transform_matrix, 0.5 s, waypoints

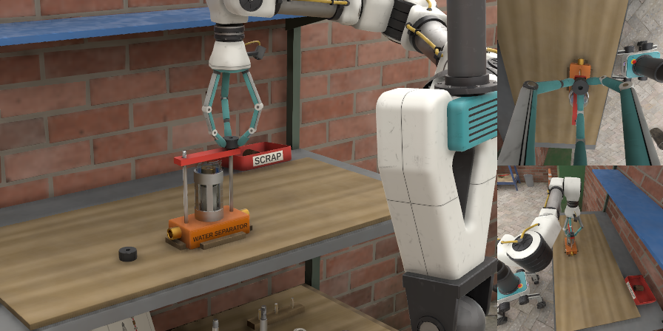R 578 -158 207, 0 1 -100, -78 62 0, 27, tips 0 -20 198, 18 10 199, -16 10 199. Base. Camera -491 1066 637, 61 -74 -29, -77 -64 -1
matrix: -0.621 -0.784 -0.001 0.578 -0.784 0.621 0.005 -0.158 -0.003 0.004 -1.000 0.207; gripper: 0.027; thumb: 0.000 -0.020 0.198; index: 0.018 0.010 0.199; middle: -0.016 0.010 0.199
base: 0.000 0.000 0.000

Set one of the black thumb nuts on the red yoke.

matrix: -0.895 0.445 -0.001 0.578 0.445 0.895 0.010 -0.158 0.006 0.009 -1.000 0.206; gripper: 0.013; thumb: 0.000 -0.005 0.194; index: -0.002 -0.002 0.191; middle: 0.002 -0.002 0.192
base: 0.001 0.000 0.000
